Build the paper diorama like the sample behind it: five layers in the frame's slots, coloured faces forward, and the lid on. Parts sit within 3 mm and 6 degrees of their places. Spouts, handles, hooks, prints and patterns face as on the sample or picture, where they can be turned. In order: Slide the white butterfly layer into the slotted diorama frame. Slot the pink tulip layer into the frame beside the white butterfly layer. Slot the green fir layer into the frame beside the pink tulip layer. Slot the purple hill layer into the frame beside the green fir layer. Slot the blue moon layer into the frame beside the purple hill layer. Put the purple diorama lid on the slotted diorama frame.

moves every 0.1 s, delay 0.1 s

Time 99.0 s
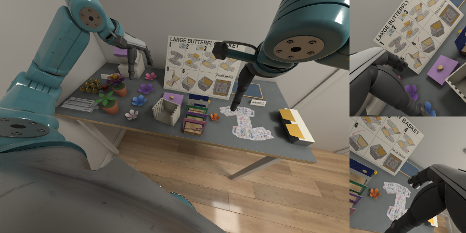C552 R547558315500600500552500585096t515488623i521606624m504606625e596516255 L467564359500600500448500415096t515512623i521394624m504394625e399557317

hold
B500503498
B499512493
B499524486
B499536479
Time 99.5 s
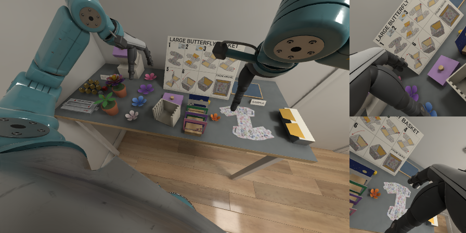C552 R547558315500600500552500585096t515488623i521606624m504606625e595516255 L467564359500600500448500415096t515512623i521394624m504394625e398557318

B499545473
B499552469
B499558465
B499562463
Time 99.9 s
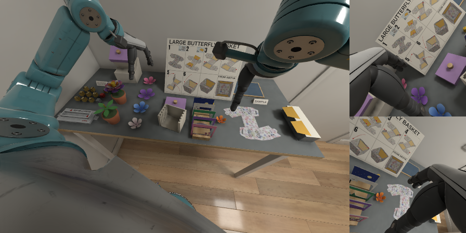C552 R547558315500600500552500585096t515488623i521606624m504606625e598516255 L467564359500600500448500415096t515512623i521394624m504394625e400557315

B499563462
B499562463
B499558465
B498552469
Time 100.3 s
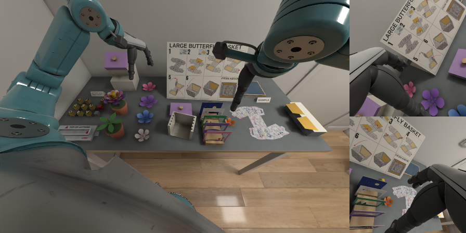C552 R547558315500600500552500585096t515488623i521606624m504606625e598516254 L467564359500600500448500415096t515512623i521394624m504394625e401557314

B498544473
B499535479
B500525485
B500514492
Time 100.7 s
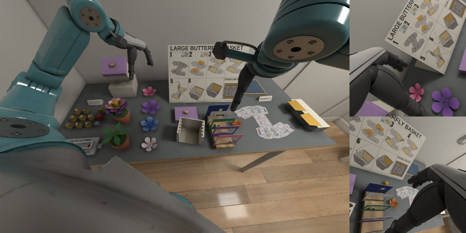C552 R547558315500600500552500585096t515488623i521606624m504606625e596516254 L467564359500600500448500415096t515512623i521394624m504394625e399557317

hold
hold
hold
hold
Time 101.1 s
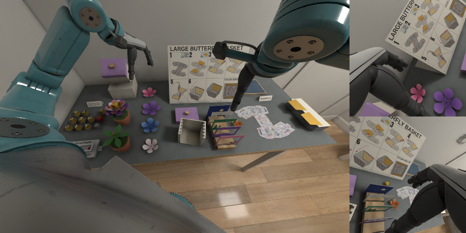C552 R547558315500600500552500585096t515488623i521606624m504606625e596516255 L467564359500600500448500415096t515512623i521394624m504394625e399557317

hold
hold
hold
R501502501500498500500t500505501i500495501m500495500 L497499502500497500500
R502504502500495500500t500510501i500490501m500489500 L494498505500494499500
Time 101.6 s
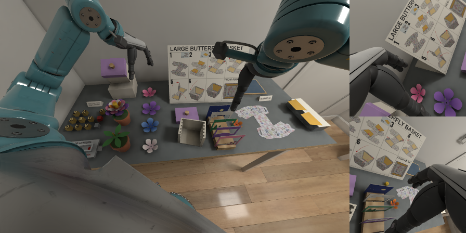C552 R547558315500600500552500585096t515488623i521606624m504606625e596516255 L467564359500600500448500415096t515512623i521394624m504394625e399557317

R503505503500494500500t500511501i500488501m500488500 L490496509500489499500
R503506503500493500500t500513500i500488500m500488500 L487494512499485498500
R503506503500493500500t500512500i500489500m500488500 L485493513499483498500e495490499
R503505503500493500500t500512500i500489500m500488500 L484494514500482498500e493485498
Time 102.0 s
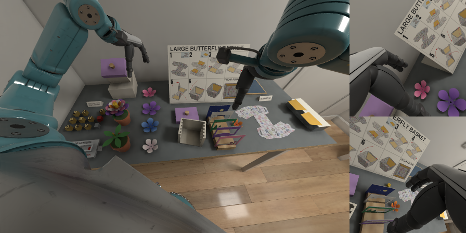C552 R548560316500600500545500589077t515501625i521592626m504593625e598518253 L463562363502600500461500408096t515512623i521394624m504394625e398556317

R503505503500494500500t500513500i500489500m500488500 L483494514500482498500e494488498
R503506503500494500500t500511500i500489500m500488500 L483494515499482498500
R503506504500494500500t500510500i500488500m500488500 L483495515499482498500
R503505504500493500500t500509500i500487500m500488500 L483496515500482498500e501494502
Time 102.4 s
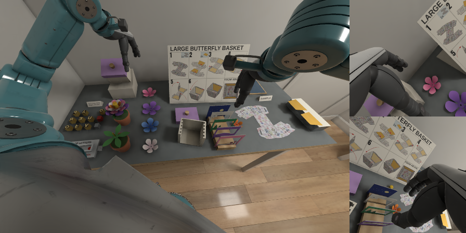C552 R549563318500600500536500593046t515516624i521577626m504578625e600520252 L456560369505600499487500401096t515512623i521394624m504394625e396552317

R503505503500493500500t500509500i500494500m500495500 L482495515500482498500e499491501
R503505502500494500500t500505500i500495500m500495500 L482495515500482498500e501493502
R503505503500494500500t500504500m500497500 L483496515500482499500e502494503
R503505503500494500500t500503499i500496499m500498499 L483497515499482499500e503493504
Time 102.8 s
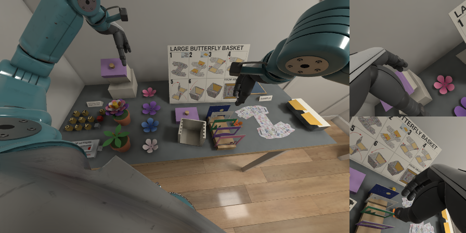C552 R550565319500600500527500596026t515526625i521567626m504567625e602522251 L449558376508600501514499401096t515512623i521394624m504394625e397549318

R503505503500494500500t501512497i500491498m500496499 L482497515499481498500
R503505503500494501500t500502500i500498500m500499500 L482497515500482498500
R503505503500494501500t500507499i500496499m500497500 L482498515500482498500e505498505
R502505503500495500500t499496502i500505501m500501501 L482499516500482498500e505495505
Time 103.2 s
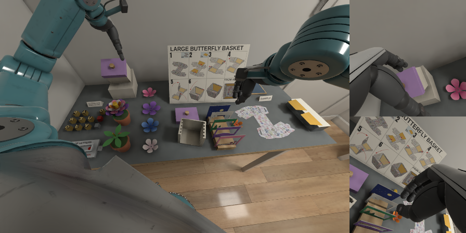C552 R552567320500600500518500598013t516534623i521560625m504563625e604524249 L442556382511599502540497408096t515512623i521394624m504394625e399548320

R502504503500495500500t500496501 L481499516500482498500e507496506
R502504502501494500500 L481499516500482499500e509498507
R503505502500495500500t500498500 L482499516500482499500
R503505502500495500500 L482500516499482498500
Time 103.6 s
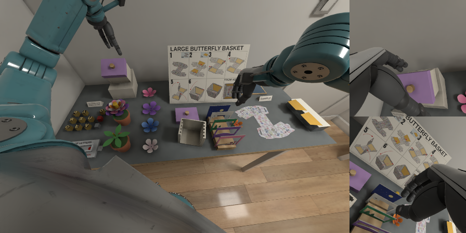C552 R553569321500600500509500600019t515530625i521564626m504564626e606526248 L434556389513599505563495422096t515512623i521394624m504394625e402546322

R502504503500495500500 L481501516499482498500
R502504502500495500500 L481501516500482498500
R502504502500495500500 L481501517500482499500e512495508
R502504502500496500500 L481501517500481499500e513492509
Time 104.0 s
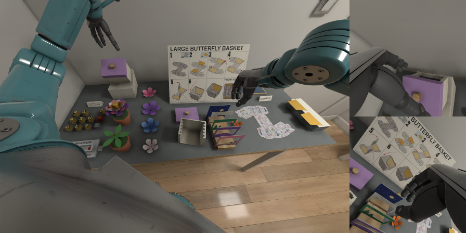C552 R554571322500600500502500600020t515529624i521564626m504564626e607528247 L426556396515599507581492442096t515512623i521394624m504394625e407546326

R502503502500496500500 L482502516500482498500
R502502502500496500500 L483502515500484498500
R501502501500497500500 L486502512500488499500
R501502501500498500500 L491501508500492500500
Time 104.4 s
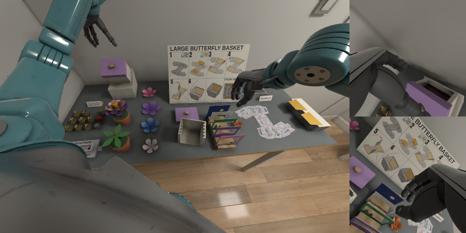C552 R554572323500600500496500600020t515529624i521564626m504564626e607529247 L418556403516598510593489465096t515512623i521394624m504394625e413542330

hold
L499500501
L499500500501499500500
hold
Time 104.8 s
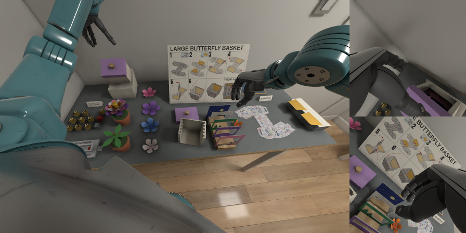C552 R555573323500600500494500600020t515529624i521564626m504564626e608530247 L416557405515598511595488472096t515512623i521394624m504394625e416541331

L500500500500500500500
R500503502 L502500496500502500500
R499508505 L505499489500505501500e486502493
R499516509 L510499477501509501500e470496485
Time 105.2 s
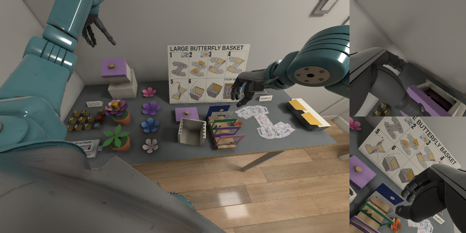C552 R555573324500600500494500600020t515529624i521564626m504564626e607530247 L416557405515598511595489472096t515512623i521394624m504394625e415541330

R499524513 L515499465500513501500e459492475
R499528516 L519501455500516502500e459491472
R499529517 L521501451500518502500
R499525514 L522501450499519501500
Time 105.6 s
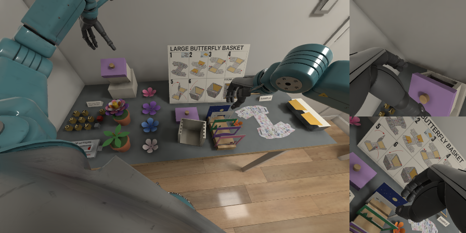C552 R554582329500600499494501600020t515529624i521564626m504564626e605535250 L422556392514598510589492455096t515512623i521394624m504394625e400539321

R499521509 L521500451499518501500
R500516505 L518500459499515501500
R500511502 L513499470499511501500
R500507500 L508500483499507500500
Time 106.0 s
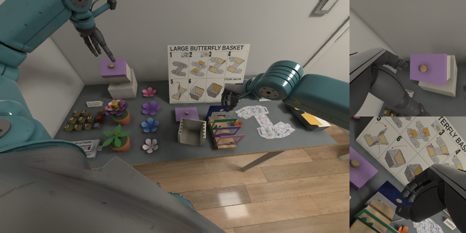C552 R554591333500600500494500600020t515529624i521564626m504564626e603540253 L430557372513599507576495435096t515512623i521394624m504394625e389537311

L504500493
R500501500
hold
hold
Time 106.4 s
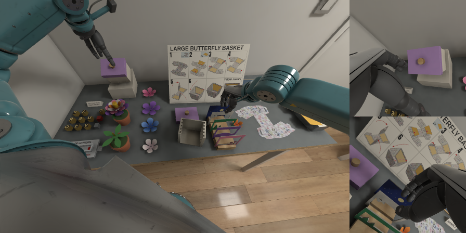C552 R554593333500600500494500600020t515529624i521564626m504564626e603541253 L432557367513599506571495430096t515512623i521394624m504394625e387536309

R500507500t500503500i500496500m500496500
R501515500t500505500i500494500m500494500
R501518501t500505500i500494500m500494500 L500500500
R500516501t500505500i500494500m500494500
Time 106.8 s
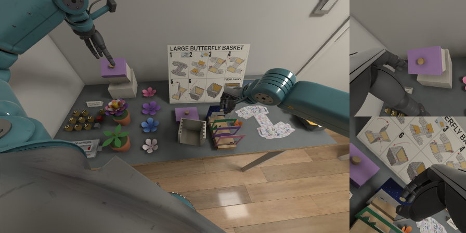C552 R554596333500600500494500600014t515532624i521561626m504561626e603543253 L432557367514599506571494430096t515512623i521394624m504394625e387536309

R500510500t500505500i500494500m500494500
Rt500505500i500493500m500494500
Rt500505500i500494499m500495499
Rt500505500i500496499
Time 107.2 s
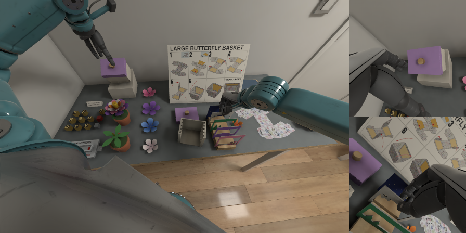C552 R554600333500600500494500600001t515538625i521554626m504554626e602545253 L432556367514599506571494430096t515512623i521394624m504394625e387536309

Rt500504499i500496499
Rt501508497i499494498m500497498
Rt501510496i499493497m500496498
R500499500
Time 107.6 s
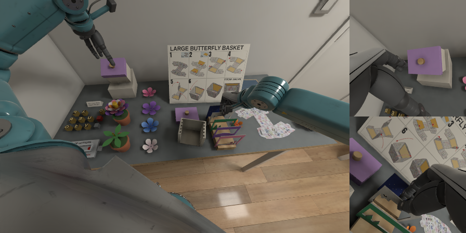C552 R554600333500600500494500600000t515538625i521552626m504552626e602545253 L432557367514599506571494430096t515512623i521394624m504394625e387536309

R500492500t501511496i499492497m500495498
R500484500
R500475500
R500468500
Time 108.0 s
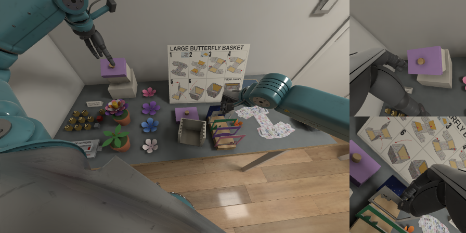C552 R554597333500600500494500600000t515539624i521551626m503551626e602543253 L432557367513599506571494430096t515512623i521394624m504394625e387536309

R499459500
R497454498
R487460491500502500500
R475471483501505500500
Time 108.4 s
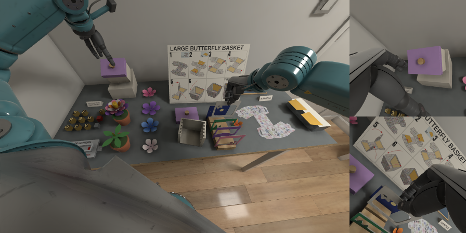C552 R554583333500600500494500600000t515539624i521551626m503551625e603534252 L432557367513599506571494430096t515512623i521394624m504394625e387536309

R465485476501507500500
R459495473502508500500
R456501471502509500500
R456504471501509500500
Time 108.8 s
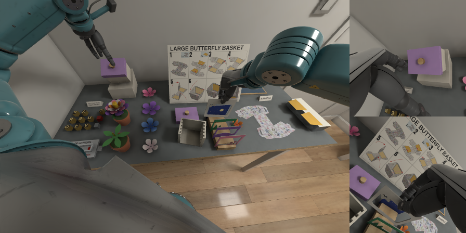C552 R540573324500600502503498600000t515539624i521551626m503551625e599528255 L432557367513599506571494430096t515512623i521394624m504394625e387536309

R459508472501509500500
R463510475501508500500
R471509481501506500500
R480506487500504500500
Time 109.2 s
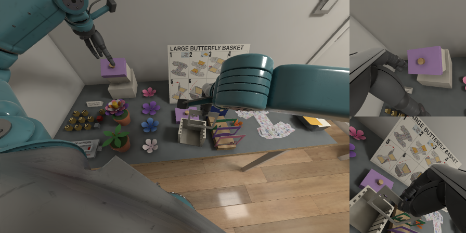C552 R523576313501600504516496599000t515539624i521551626m503551625e588527263 L432557367513599506571494430096t515512623i521394624m504394625e387536309

R490503493
hold
hold
hold
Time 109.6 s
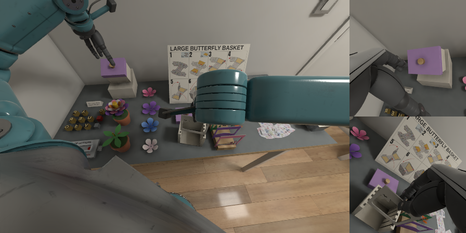C552 R517577309501600505520495598000t515539624i521551626m503551625e584527266 L432557367513599506571494430096t515512623i521394624m504394625e387536309

R500501501500498501500
R500502501500497501500
R501502500500497501500
R501502500500497501500t500511497m501497499
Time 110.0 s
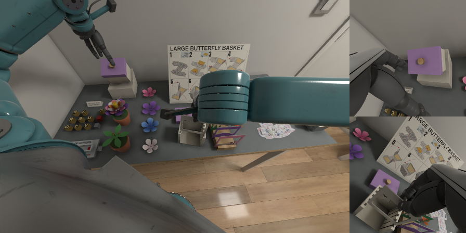C552 R517578309500600505517496598000t515539624i521551626m503551625e584528265 L432556367514599506571494430096t515512623i521394624m504394625e387536309

R500503500
R500505500500499500500
R500505500
R500505500
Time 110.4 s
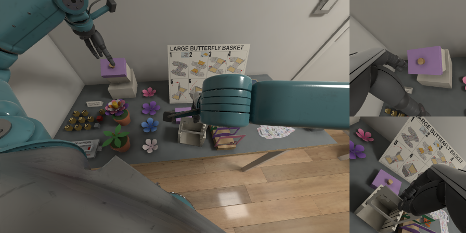C552 R517579309499600505514496599000t515539625i521551626m504552626e586529265 L432557367514599506571494430096t515512623i521394624m504394625e387536309

R500506500
R500507500
hold
hold
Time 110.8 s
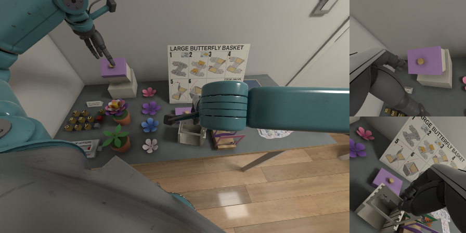C552 R517582309499600505514496599000t515539625i521551626m504551626e586530265 L432556367513599506571494430096t515512623i521394624m504394625e387536309

R499501500
hold
hold
hold
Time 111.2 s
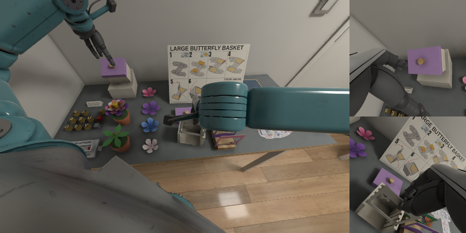C552 R517582309499600505514496599000t515539625i521551626m504551626e586530265 L432557367514599506571494430096t515512623i521394624m504394625e387536309

R500508500
R500516500t501511496i500493498m500496498
R500525500
R500530500
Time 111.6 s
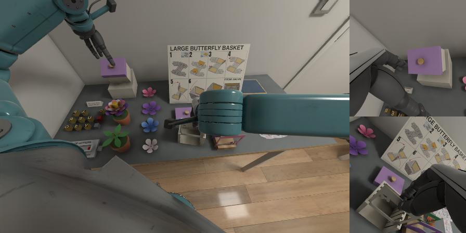C552 R517586309499600504514496599000t515539625i521552626m504552626e586532265 L432557367514599506571494430096t515512623i521394624m504394625e387536309

R500531500
R500528500
R500521500
R500513500
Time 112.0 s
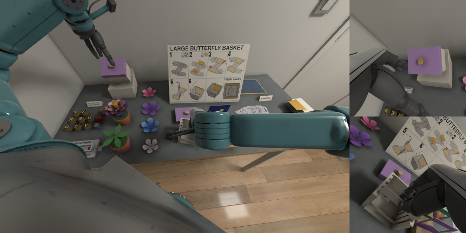C552 R517599309499600504514496599000t515539625i521551626m504551626e585539266 L432556367514599506571494430096t515512623i521394624m504394625e387536309

R500506500
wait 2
Rt500506498i500497499m500498499
R500499500t500499500i500501500m500499500
Rm500501500
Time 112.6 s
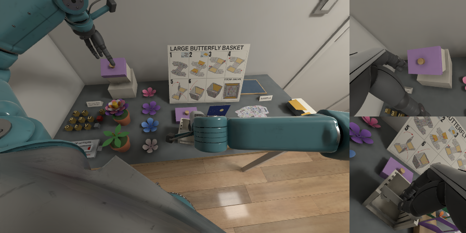C552 R517601309499600505514496599000t515538625i522552626m504551626e585541266 L432557367514599506571494430096t515512623i521394624m504394625e387536309

R500498500t500499500i500502500m500502500
R500495500t500498500i500502500m500503500
R501491500t500498500i500503500m500503500
R500482500t500493500i500510500m500509500
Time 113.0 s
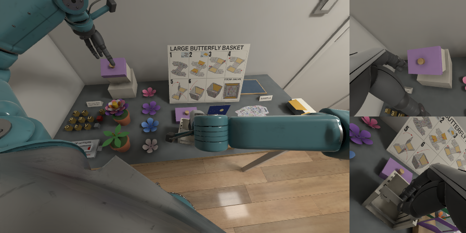C552 R517599309499600505514496599003t515536625i522554626m504554626e585540266 L432557367513599506571494430096t515512623i521394624m504394625e387536309

R503475500t500492500i500511500m500510500
R517478498500497500500t500495499m500508499
R533488496499495500500i500503499
R543496494498494499500
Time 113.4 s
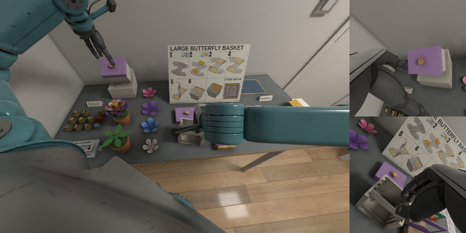C552 R522591309499600504512496599020t515529624i522564626m504564625e589535264 L432557367514599506571494430096t515512623i521394624m504394625e388536309

R547500494498493499500
R548502493498492500500
R548502493498492500500
R546502494498493499500
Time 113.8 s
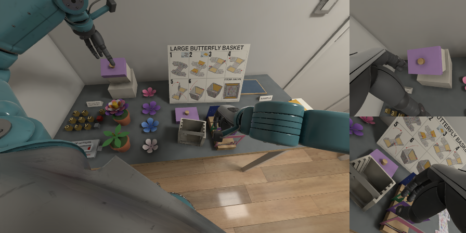C552 R542591305499600502501498600020t515529624i522564625m504564625e606533249 L432557367514599506571494430096t515512623i521394624m504394625e387536309

R541503495499494499500
R526508497499496500500
R511513499
R502510500
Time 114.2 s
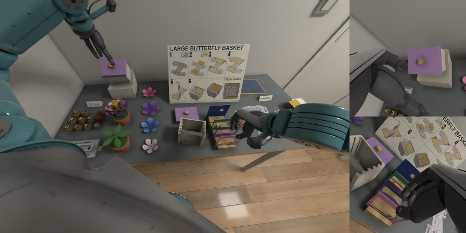C552 R556593303500600500493500600020t515529624i522564625m504564625e616534235 L432556367514599506571494430096t515512623i521394624m504394625e387536309

hold
hold
hold
hold
R500506501t500504500i500497500m500496500
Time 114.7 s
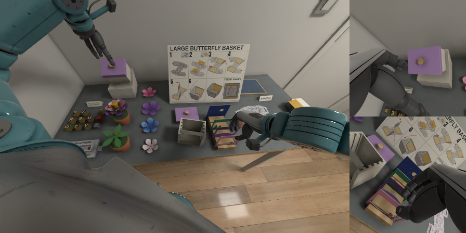C552 R556595303500600500494500600020t515529624i522564625m504564625e616535235 L432556367514599506571494430096t515512623i521394624m504394625e387536309

R500511501
R499514500i500496500m500496500
R499512500t500503500i500496500m500495500
R500507500i500496500
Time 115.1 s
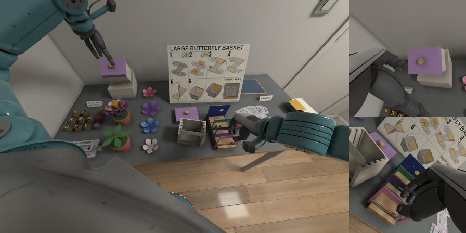C552 R556599304500600500493500600013t515533624i522561625m504561625e616538235 L432557367513599506571494430096t515512623i521394624m504394625e387536309

Rt500503500i500496500m500495500
Rt500503500i500496500m500495500
Rt500503500i500496500m500495500
Rt500503500i500496500m500496500
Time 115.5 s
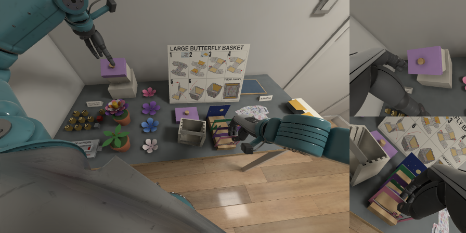C552 R556601304500600500493500600003t515536624i522556625m504554625e616539235 L432556367514599506571494430096t515512623i521394624m504394625e387536309

Rt500503500i500496500
Rt500501500i499500500m501499500
R500499500t500504499i499498499m501498499
R500492500t501508497i499496498m501497498
